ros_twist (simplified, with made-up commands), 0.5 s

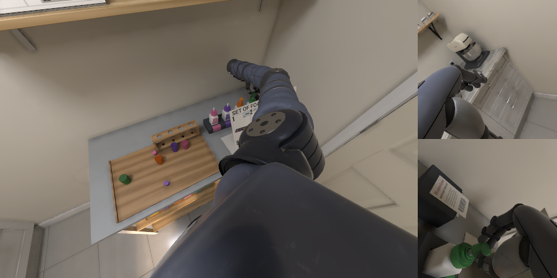R 289 -796 173, -34 -1 -94, -58 -79 22, 13, tips 14 30 124, 23 59 125, 6 59 125, -10 43 56, -22 42 51. L 429 420 391, 32 11 -94, -88 -32 -34, 96, tips 15 12 123, 21 -106 124, 4 -106 125, -13 -107 122, -28 -104 102. Base. Head -54 55. Camera 92 -57 708, 34 -46 -82, -81 -59 0

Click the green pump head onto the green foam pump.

right_twist: {linear: {x: -0.001, y: 0.000, z: -0.004}, angular: {x: 0.00, y: 0.00, z: 0.00}}
right_gripper: {position: 0.000}
right_thumb: {thumb_x: 0.000, thumb_y: 0.000, thumb_z: 0.000}
right_index: {index_x: 0.000, index_y: 0.000, index_z: 0.000}
right_middle: {middle_x: 0.000, middle_y: 0.000, middle_z: 0.000}
right_ring: {ring_x: 0.000, ring_y: 0.000, ring_z: 0.000}
right_little: {little_x: 0.000, little_y: 0.000, little_z: 0.000}
left_twist: {linear: {x: 0.000, y: 0.000, z: 0.000}, angular: {x: 0.00, y: 0.00, z: 0.00}}
left_gripper: {position: 0.096}
left_thumb: {thumb_x: 0.000, thumb_y: 0.000, thumb_z: 0.000}
left_index: {index_x: 0.000, index_y: 0.000, index_z: 0.000}
left_middle: {middle_x: 0.000, middle_y: 0.000, middle_z: 0.000}
left_ring: {ring_x: 0.000, ring_y: 0.000, ring_z: 0.000}
left_little: {little_x: 0.000, little_y: 0.000, little_z: 0.000}
cmd_vel: {linear: {x: 0.000, y: 0.000}, angular: {z: 0.000}}
head: {pan: 0.00, tilt: 0.00}
